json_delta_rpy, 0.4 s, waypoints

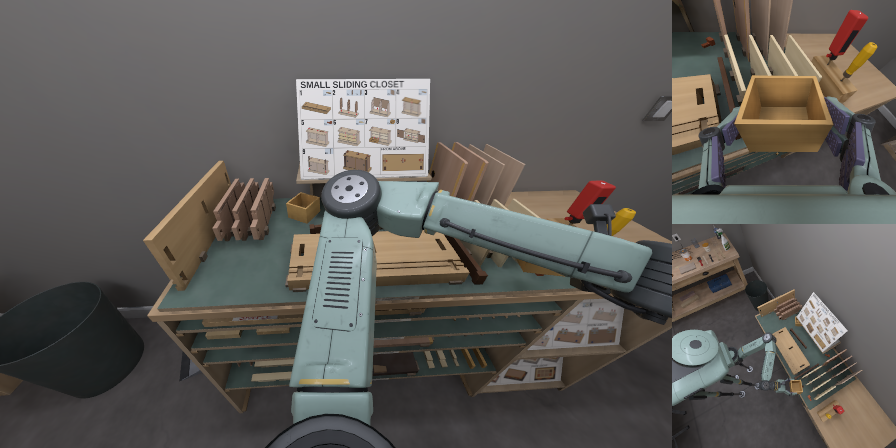R 548 -465 189, 73 -43 -54, -39 -90 20, 92. Base. Camera 243 -5 507, 80 -4 -60, -6 -100 0

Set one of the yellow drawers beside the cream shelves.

{"arm": {"position": {"x": -0.7, "y": -36.6, "z": -64.0}, "rotation": {"roll": 4.6, "pitch": -7.5, "yaw": 3.6}, "grip": 0.69}, "base": {"forward": 0.2, "left": -0.1, "turn_left": 0.0}}
